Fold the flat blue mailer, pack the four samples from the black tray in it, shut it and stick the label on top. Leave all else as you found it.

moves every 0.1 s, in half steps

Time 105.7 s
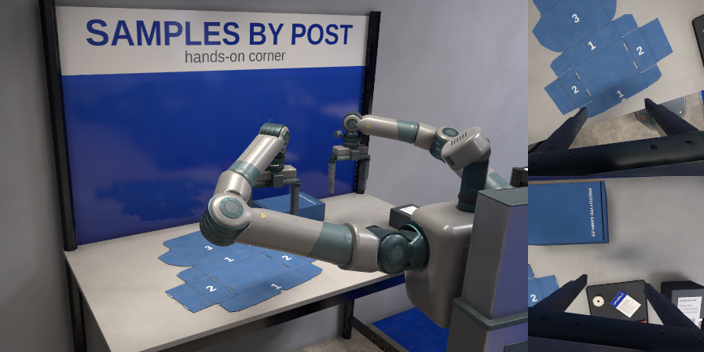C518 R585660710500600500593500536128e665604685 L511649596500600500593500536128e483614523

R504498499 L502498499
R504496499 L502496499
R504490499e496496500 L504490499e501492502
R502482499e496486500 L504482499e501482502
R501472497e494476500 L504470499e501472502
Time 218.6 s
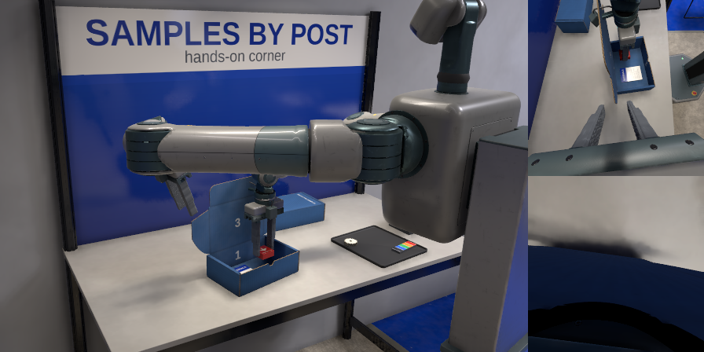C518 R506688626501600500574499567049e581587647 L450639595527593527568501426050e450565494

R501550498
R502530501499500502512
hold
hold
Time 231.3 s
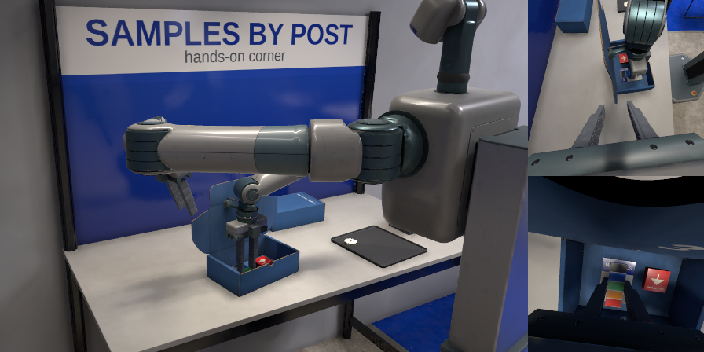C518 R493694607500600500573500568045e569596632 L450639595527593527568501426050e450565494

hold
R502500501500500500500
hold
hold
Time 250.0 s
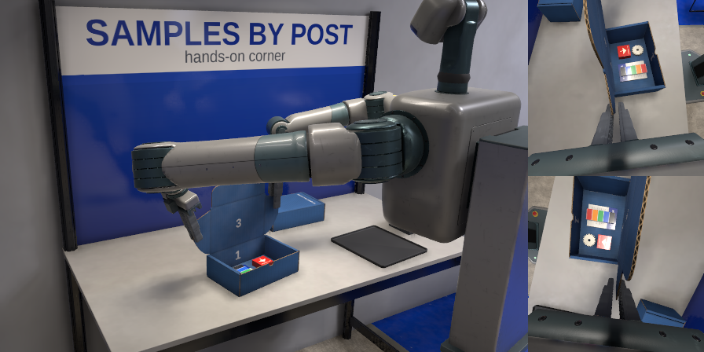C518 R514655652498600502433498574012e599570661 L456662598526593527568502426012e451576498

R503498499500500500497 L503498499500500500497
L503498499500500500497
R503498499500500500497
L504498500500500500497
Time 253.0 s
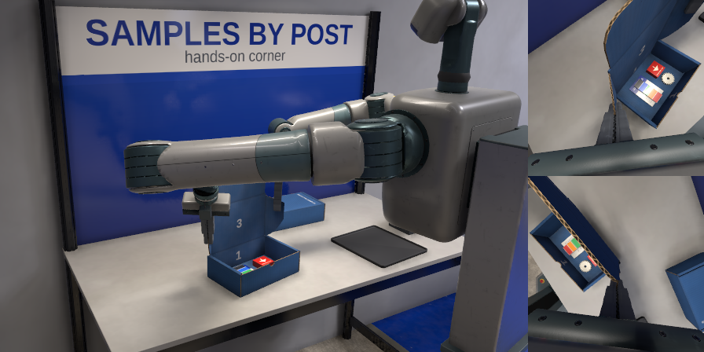C518 R517655644499600501510499600002e599571661 L466662594498592538600501503002e450573488

R500498482498548499500 L523498503500454500500
R498498483498548499500 L523498503500454500500
R498498483498548499500 L524498506500452500500
R497498485498548499500 L524498506500452500500
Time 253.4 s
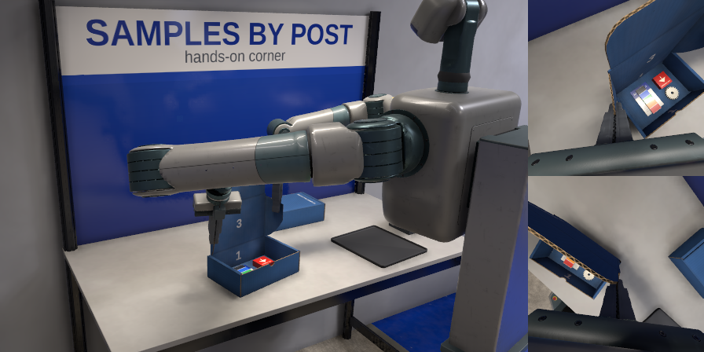C518 R516655642500600501537499593002e598572661 L469662595488592536596501530002e451576492

R497498485498548499500 L523498508500452500500e506516544
R494498486498548499500e484502492 L522498509500454500500e508514549
R494498486498548499500 L521498511500454500500e509514552
R493498487498548499500 L520498513498454499500e512516556
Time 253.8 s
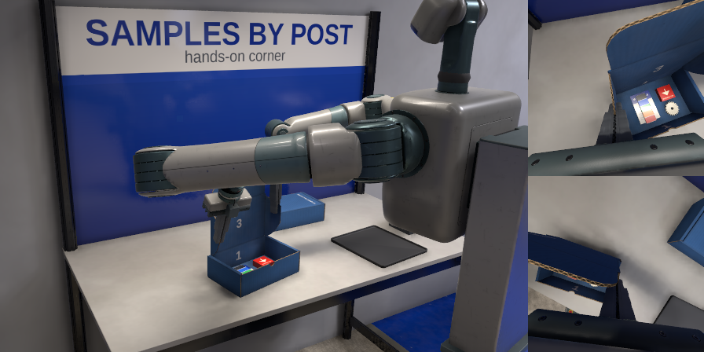C518 R514655639500600501561499580002e596572660 L472662596479593532584500554002e452579499

R493498487498548499500 L520498513500454500500e513518557
R493500487499544502500 L519500512502456501500
R505504482510530512500 L518506500511470510500
R517512477521514520500 L519514490523484521500
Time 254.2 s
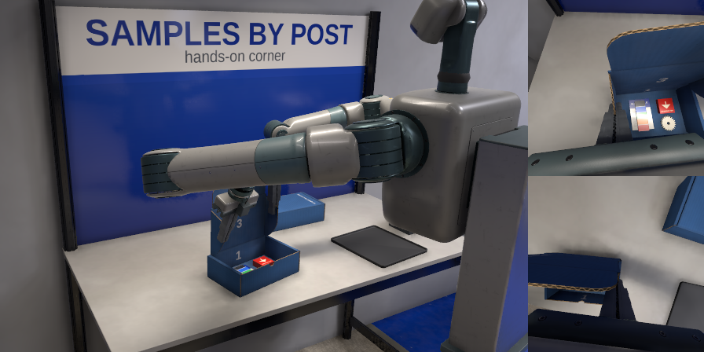C518 R513656637497600504577500564002e595573659 L475663598470591529570500572002e454582506

R527518474530504529500 L519522481530498529500
R531522471533498531500 L518526478533502533500
R530526473535498532500 L516528482533504533500
R527528474535496532500 L514528482533502533500e519570476
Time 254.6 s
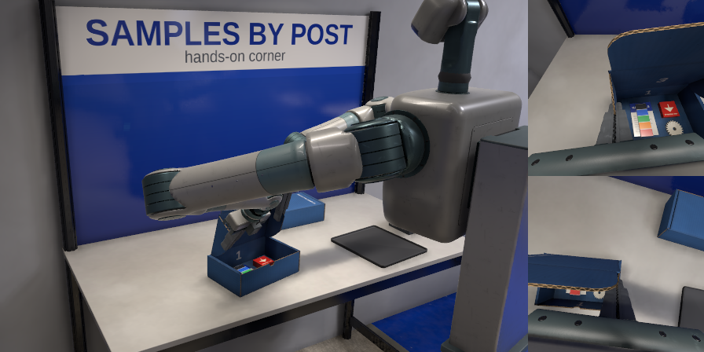C518 R518660633479595523576501565002e601575662 L478667595456577546571499571002e455592501

R525530477535496532500 L513530484534502534500e522572480
R524532476536496530500e502548492 L513530484533502533500
R523536478536498530500e496558487 L510532485532502535500
R519534481533498528500e493560483 L508530489531502532500
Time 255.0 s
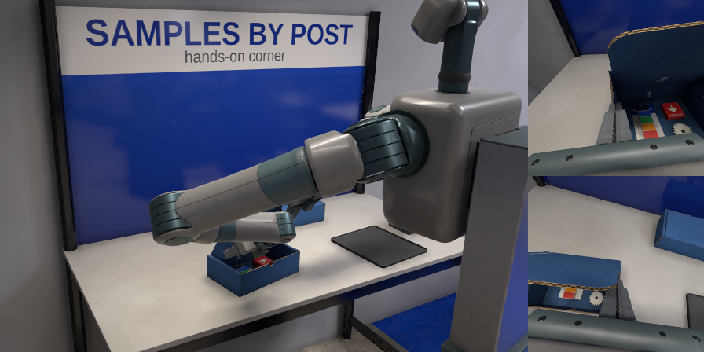C518 R521665629463583541575501566002e602582661 L479672593444556560572498569002e459604497

R514524487523498521500 L506522492522500523500
L505510496513500514500
hold
R503500499
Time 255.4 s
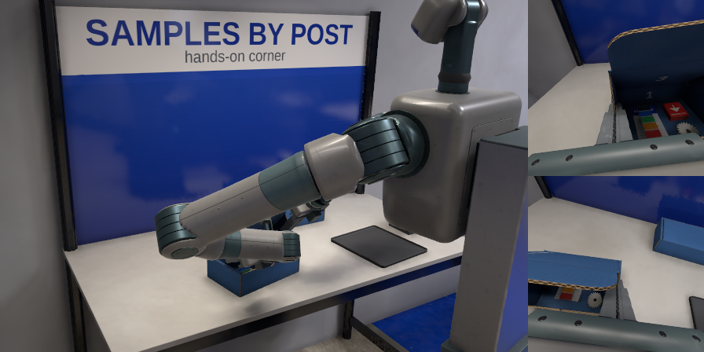C518 R522667628456577547574501567002e601588659 L480675592440547565573499568002e462611496

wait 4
R504500497 L504498502
hold
hold
hold
L503496499
hold
hold
R503500499500500500518
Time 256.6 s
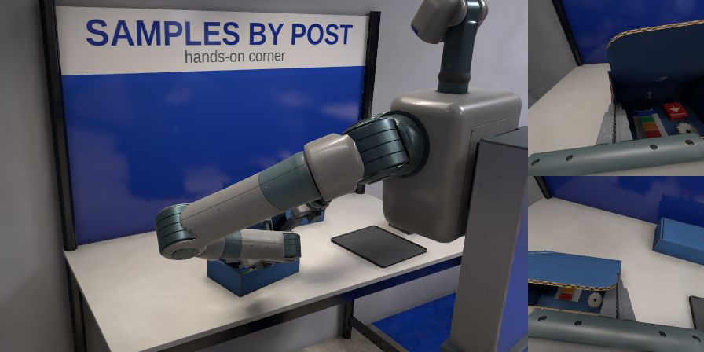C518 R522667628456576547574501567002e601588659 L480675592440547565573499569002e462611496

hold
hold
hold
R505488494500500500505
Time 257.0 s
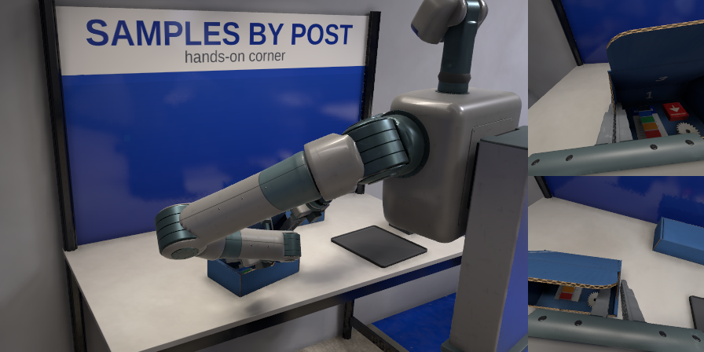C518 R522668628457576548574500567020e601588659 L480675592440547565573499568002e462611496

R515472485
R524454481497496496504
R529444484495490488500e510450516
R527446496492482480504e518426525
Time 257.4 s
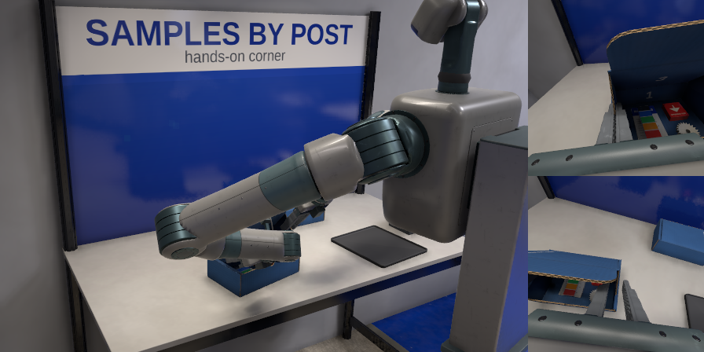C518 R525662626457578546573500568029e602585660 L480675592440547565573499568002e462611496

R523456508492474473500
R522464518489468469504
R520468522488466467500
R519470524488466467505
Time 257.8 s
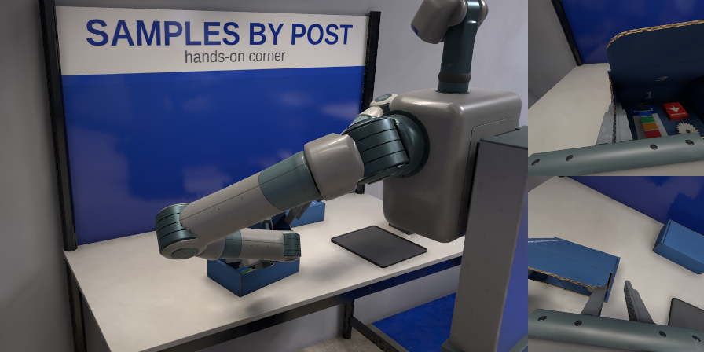C518 R529656628464587535560493580037e607572664 L480675592440547565573499568002e462611496

R519470524488466467500
R519470524488466467506
R519468524488466467500
R512464520492464469507 L503498499502500501500
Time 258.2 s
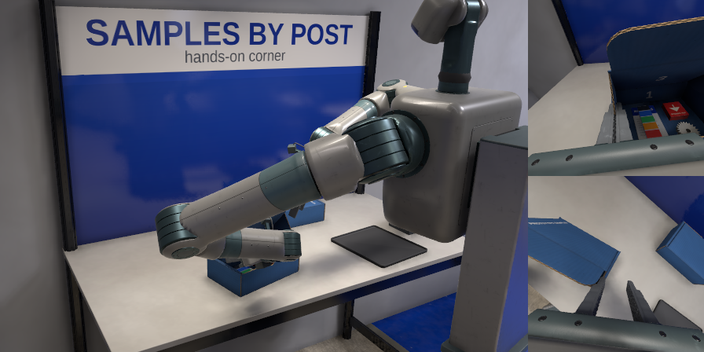C518 R532651632476594523541488590048e611560666 L480675592440548564573499569002e462611496

R502460513495460475500e492446494
R491458504501456480506e482448491
R483456498503454486500
R478454495506452489504
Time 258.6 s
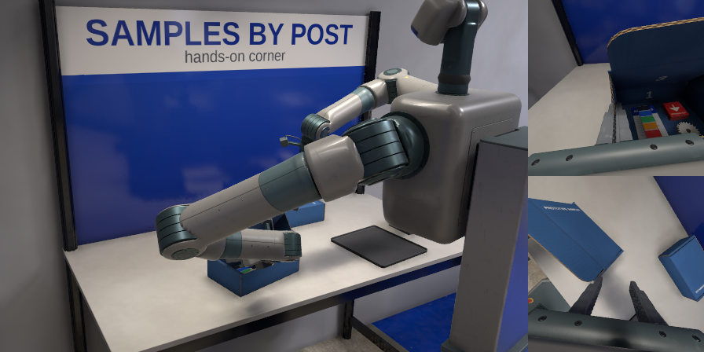C518 R531645634484597517517485597061e609551665 L480675592440547564573499569002e462611496

R477454492506452489500
R475454491506452489500
R473452491506452489500
R466460482505452491500
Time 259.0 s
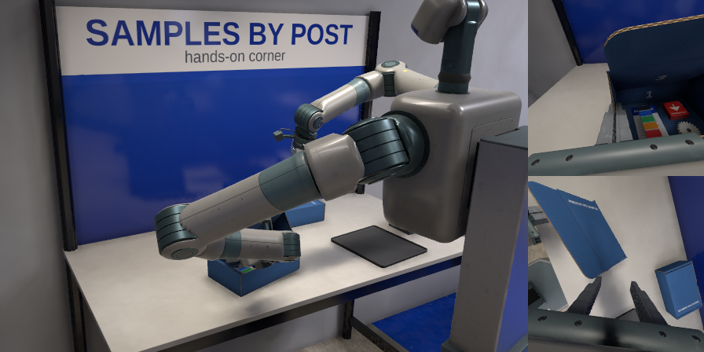C518 R527638633486598516489482598065e606546663 L480674592440547565573498568002e462611495

R458470473506452492500
R451484465506452492500
R442492456506452492500e435496468
R437496451505452494500e433498465
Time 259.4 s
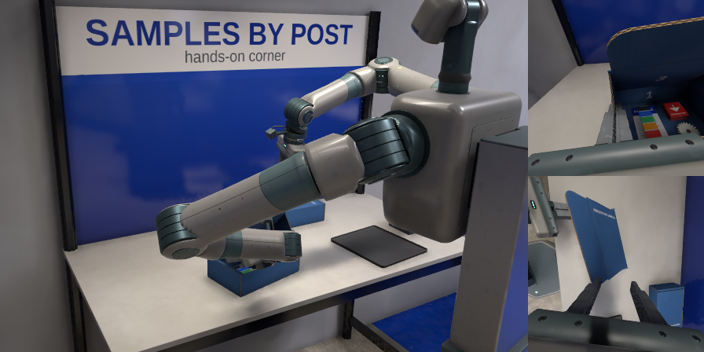C518 R519634628487598516461480590065e597543659 L480675592439547564573499569002e462611496

R437498451507452495500e432500462
R444498457507454495500e436500462
R453498464505462494500
R473506470504474497500
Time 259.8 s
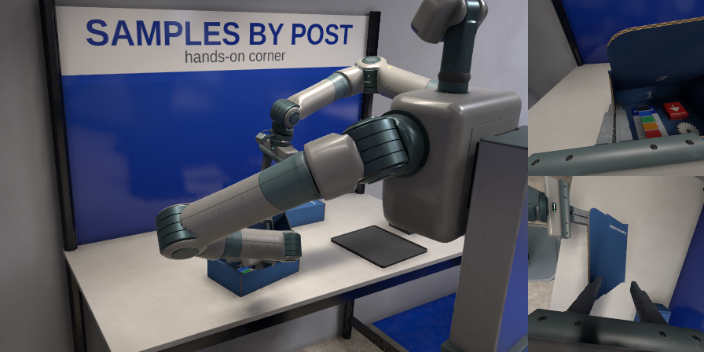C518 R509634621487598516439479576065e587543653 L480675592440547564573500569002e462611496

R495524475
R513538475 L502498501
R524544476
R523542478500500500500
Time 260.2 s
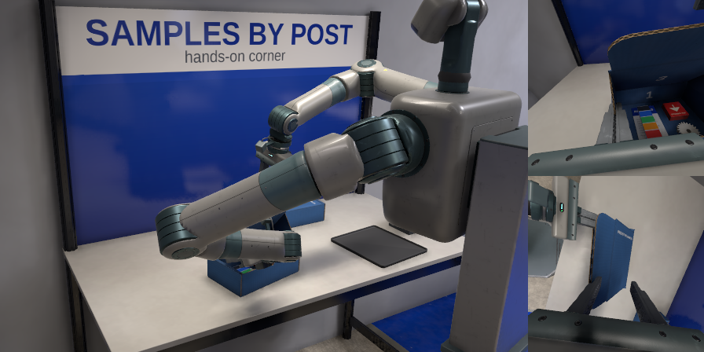C518 R509639617486598516434479572065e584546652 L480675592440547564573499569002e463611496

R522544480
R518548482
R515550485
R512552490
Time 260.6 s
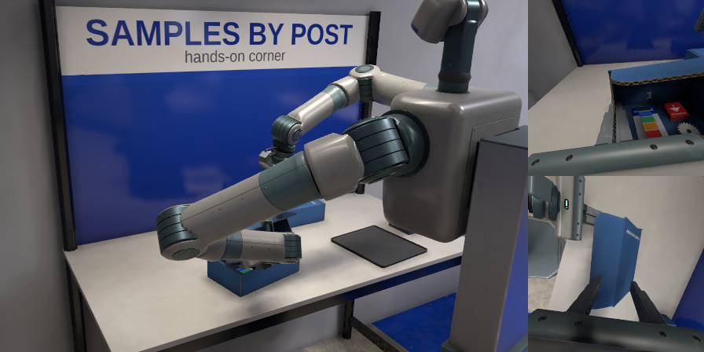C518 R511645614486598515434479572065e583550652 L480675592439546565573499569002e463611496

R510552494e492532498
R505550498
R501550503
R496550507
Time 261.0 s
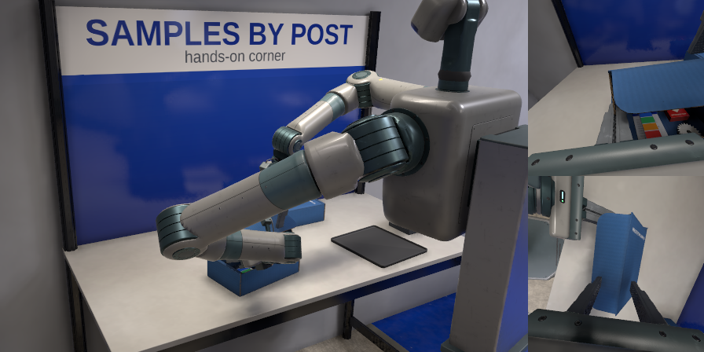C518 R511653613486598515434479572065e582555652 L480675592439546565573499569002e463611496

R491546513
R490542515
R491536518
R492528516
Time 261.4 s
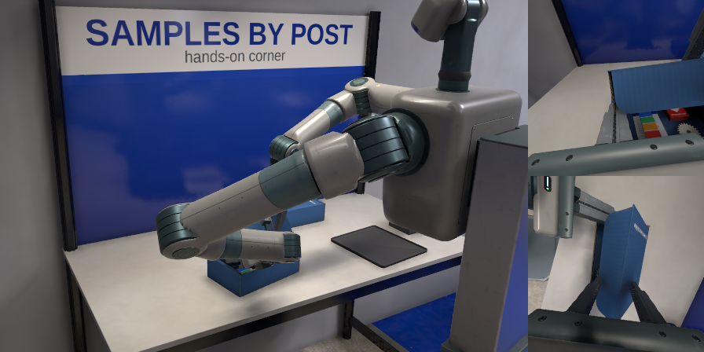C518 R509660615487598515434480572065e581560651 L480675592440547565573499569002e463611496

hold
hold
hold
hold
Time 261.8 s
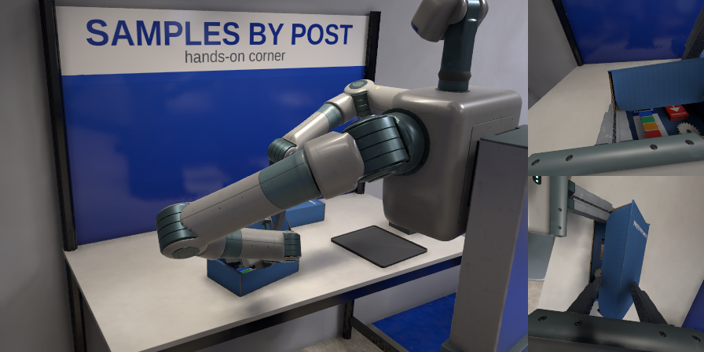C518 R509662616486598515434480572065e581561651 L480675592440547564573499569002e463610496

hold
L503498499500500500514
hold
hold
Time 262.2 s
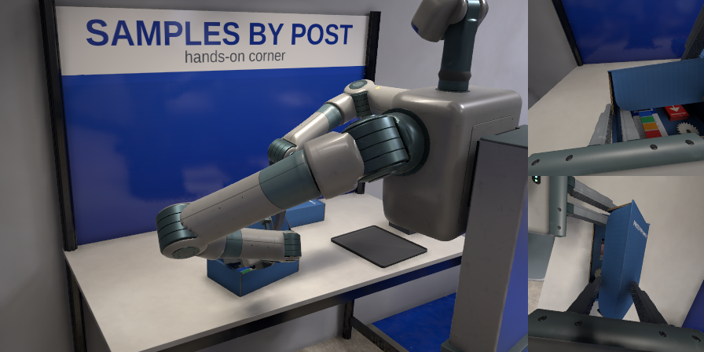C518 R509662616486598515434480572065e581561651 L480675592440547564573499569016e463610496

L503498499
L504498497
L514498487
L526498473
L543498452
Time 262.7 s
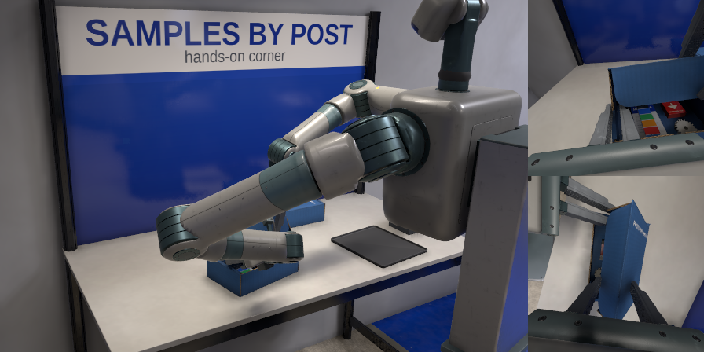C518 R509662616486598515434480572065e581561651 L482675590440547564573499569016e463611495

L549496433e506524471
L528494416e496508448
R504504502 L495490405e483482424
R504516500 L461486403498500499500e473454400
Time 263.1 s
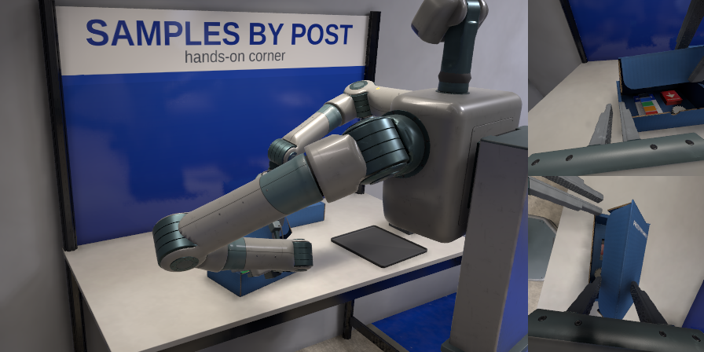C518 R509662616486598515434480572066e581562651 L485674576440547564573499569016e463613488

R505532498 L442482409496500495500e471434392
R508542497 L439480436486500488500e466418414
R508546497 L448480466477500479497e465408446
R508542497 L459476492469500473500
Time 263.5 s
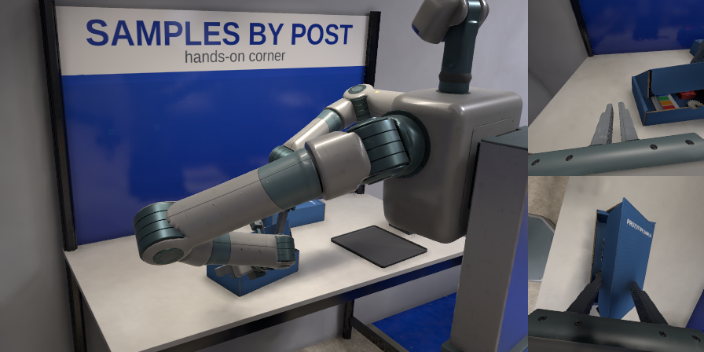C518 R509668615486598516434479572066e581565651 L476671566444556560573499569013e458601473

R511538497 L467476503465500468500
R512532495 L469474507463500467500
R514526491e496516495 L469474507464500465496
R515526490 L469474507462502464500
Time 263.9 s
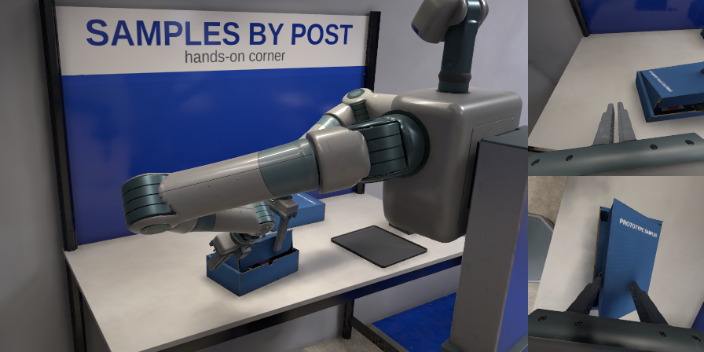C518 R510673614485598516434478572066e580568650 L470667566456577547573500569008e453586472

R515522490498500499503 L472472506462502464500e481410519
R515522488 L472470506462500464500e484414530
R518522487496500498505 L475470505464500465500e489420539
R519524485489502490500 L475470505464500465500e491430543
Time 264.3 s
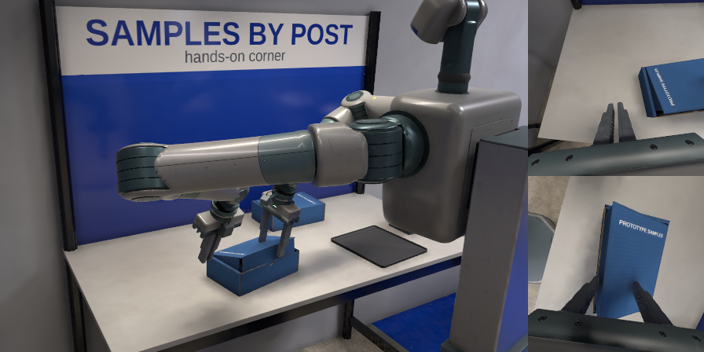C518 R512676612485598516434478572076e580570650 L464663568473592529573500568008e450572475

R519524485482502484500 L476468503464500465503
R515526490476502476500 L474468502461500466503
R512526490473500474500 L476466503463500467497
R507518495480500483500 L480470503468500470500
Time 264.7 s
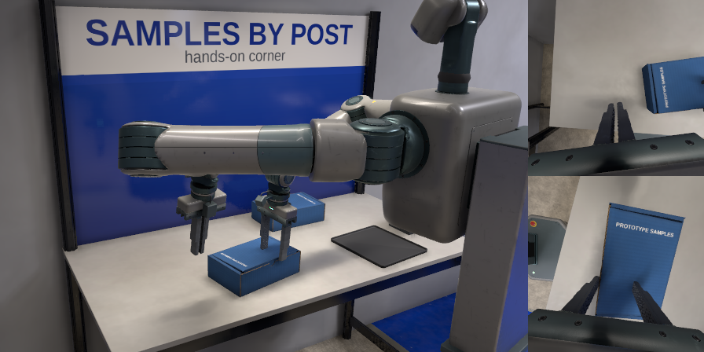C518 R514679611498600504432496573075e580573649 L459658568491599509574501568007e449563483

L487476504476500476497
L495484502485500485500
hold
hold
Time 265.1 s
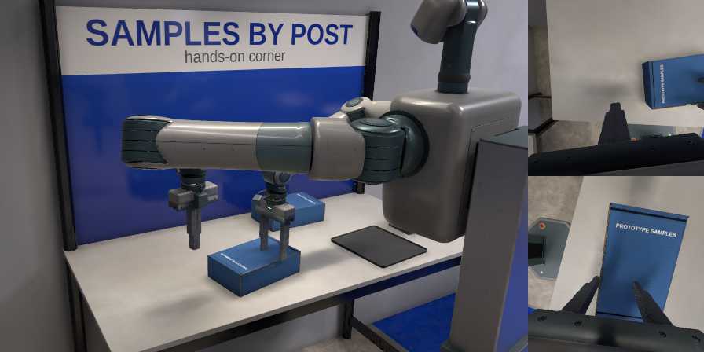C518 R514680611500600501432499573075e580575649 L458656569500600500574500568000e449561488

hold
hold
R507494499498502499497 L502498501
R514480503500500500500
R531464514504500505494
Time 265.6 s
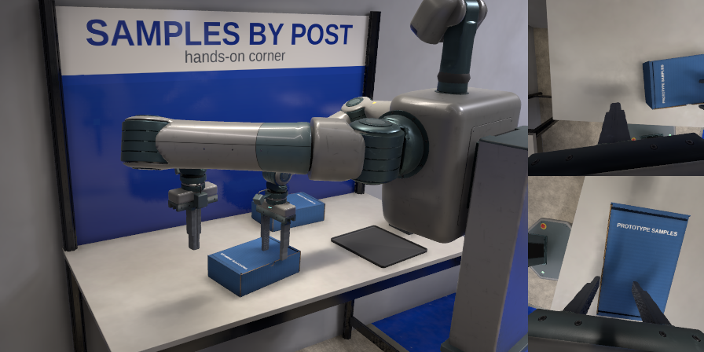C518 R515679611500600501432500574066e580574649 L458656569500600500574500568000e449561488

R552450525508500511488e546454538
R582452538512500515500e575446555
R601458548515500519500
R614468555517498520500
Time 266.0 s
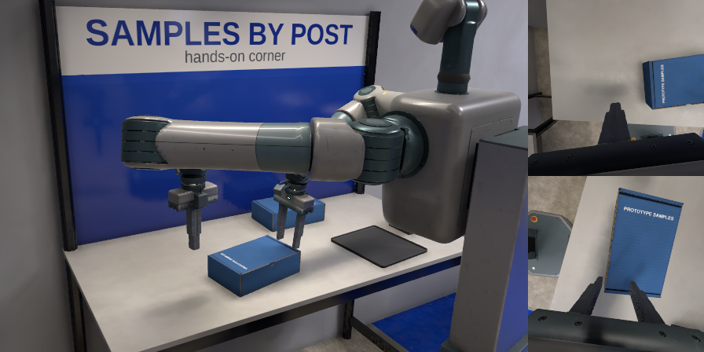C518 R528671617491599508433488573060e591566657 L458656569500600500574500568000e449561488

R615474556516498522497
R616484558516498522500
R618492559517498520500
R619498562518498521500e640514539
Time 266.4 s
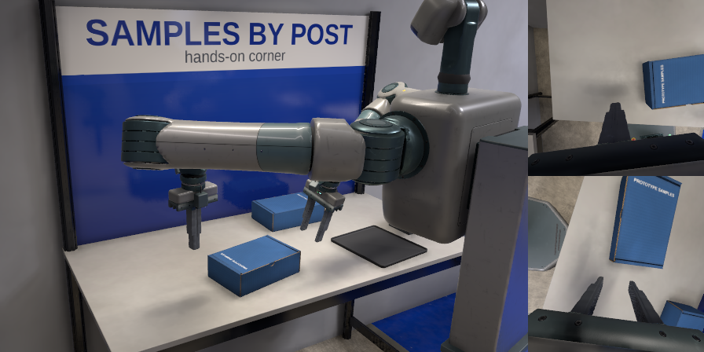C518 R546669627478596517434473570057e612564667 L458656569500600500574500568000e449561488

R619502562518498521497e650518533
R619502562518500521500
R620502560518500521500e682542514
R619502562518500521500e701552499
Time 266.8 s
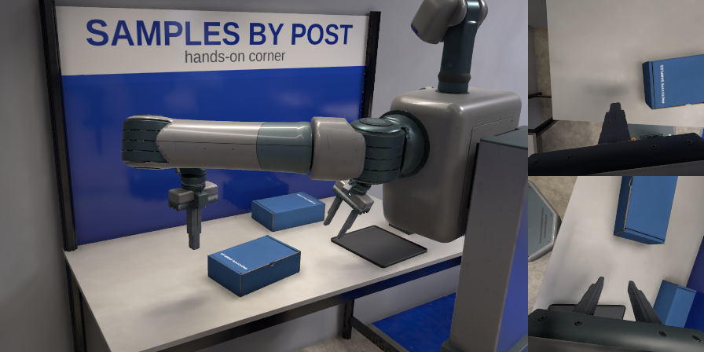C518 R565669637467591526438458566054e639568672 L458656569500600500574500568000e449561488

R619502562517498523497e717556478
R619502562517498523500e716540462
R619500562518498521500e710522447
R620500560518498521500e702512429
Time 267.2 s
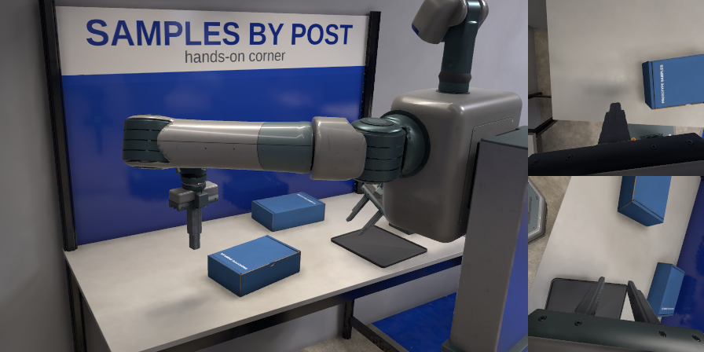C518 R585670648455583534444444561051e674576667 L458656569500600500574500568000e449561488

R620498560520498522496e692498418
R620500560519498524500
R619498562519498524500
R617498561517498523500
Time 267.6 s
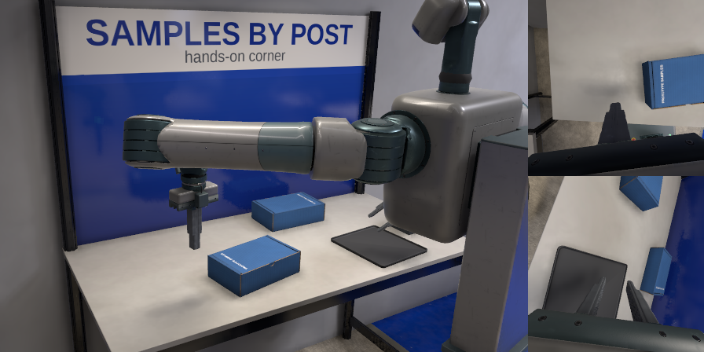C518 R604670658445572542451431554047e705574652 L458656569500600500574500568000e449561488

R618498559518498521497
R619498558518498521500
R617498557518498521500
R615498556518498521500
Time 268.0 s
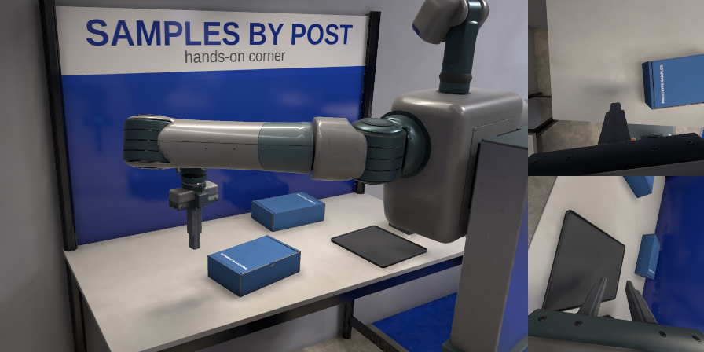C518 R623670668436560548460421546044e722567639 L458656569500600500574500568000e449561488

R614500555517498520500
R614500555517498520500
R615500556518498521497
R614506555518498521500e495502509
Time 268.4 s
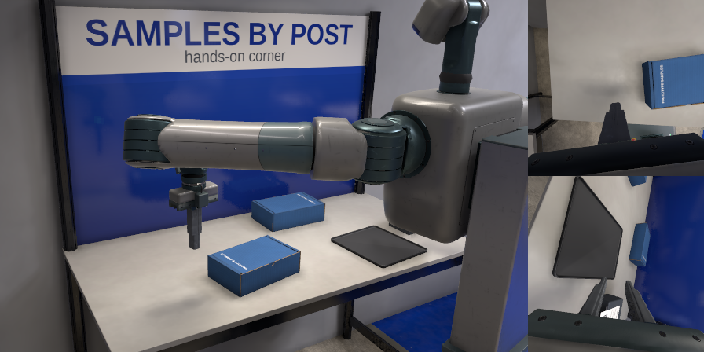C518 R640670677430549553468413539041e728563633 L458656569500600500574500568000e449561488

R612516554517498523500
R604524552516498522500
R597532551516498522500
R579528543513498518500
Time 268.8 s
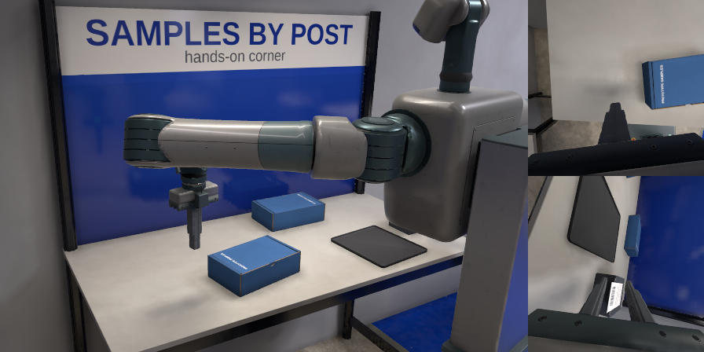C518 R658674686424535555479407530041e724567637 L458656569500600500574500568000e449561489

R558522531511500513500e471554521
R534510518507500508500e486538509 L500498496
Re494520503
hold
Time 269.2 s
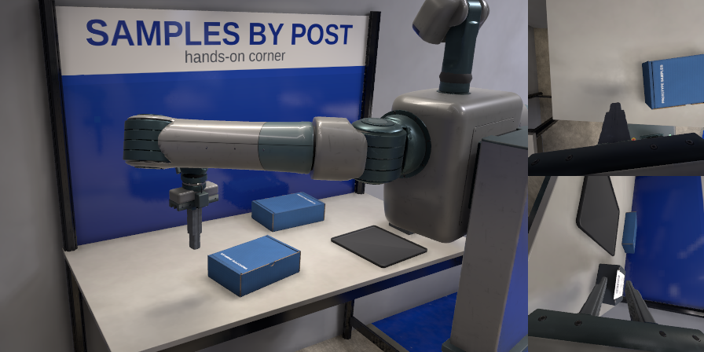C518 R666677691422527556485404526041e720575640 L458655569500600500574500568000e449561488

hold
hold
R501498498
hold
hold
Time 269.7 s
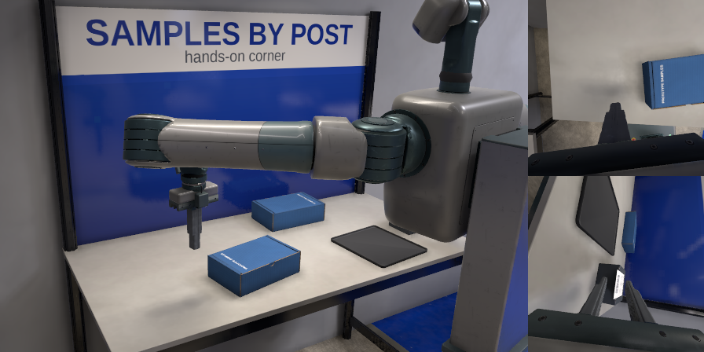C518 R666677691422527556485404525041e720575641 L458656569500600500574500568000e449561488

hold
R499496497
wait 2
R495498506502500501489
R487500516504500502500
